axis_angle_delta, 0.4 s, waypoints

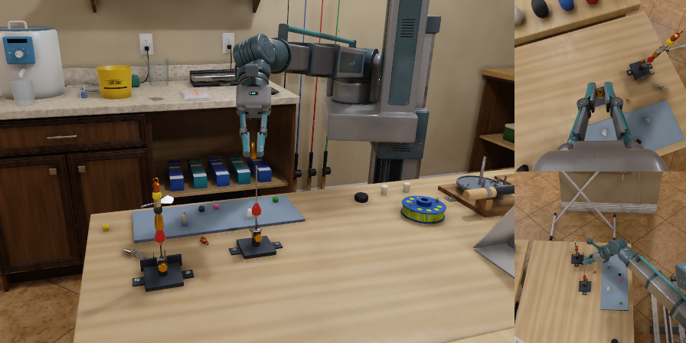R 340 786 223, -6 69 -73, 100 9 0, 14. Base. Camera 263 1637 496, 7 -93 -35, -100 -8 1

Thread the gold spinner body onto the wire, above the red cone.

position: -0.8 1.2 -1.2; rotation: 0.52 0.35 -0.78 0.6; gripper: 0.0
